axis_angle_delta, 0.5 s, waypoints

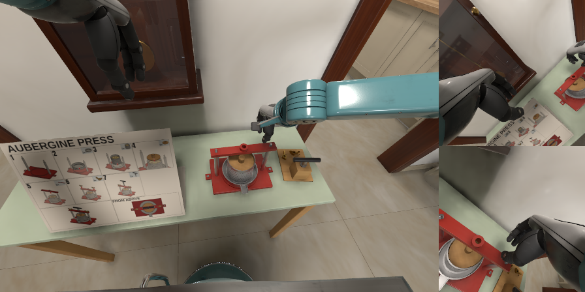R 500 -151 205, -1 -1 -100, 100 3 -1, 24, tips 16 29 124, 21 67 125, 4 68 125. L 398 124 452, 0 0 -100, -100 0 0, 32, tips 15 -23 125, 21 -70 126, 4 -70 125. Base. Head -2 52. Camera 148 -3 602, 62 -2 -79, -4 -100 0

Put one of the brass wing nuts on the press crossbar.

right position: 4.7 -13.9 -3.3; rotation: 0.01 -0.06 -1.00 8.6; gripper: 2.7; thumb: -0.1 -0.3 0.1; index: 0.0 0.1 0.1; middle: 0.0 0.0 0.1
left position: 0.0 0.0 0.0; gripper: 3.2; thumb: 0.0 0.0 0.0; index: 0.0 0.0 0.0; middle: 0.1 0.0 0.1
base: 0.0 0.0 0.0
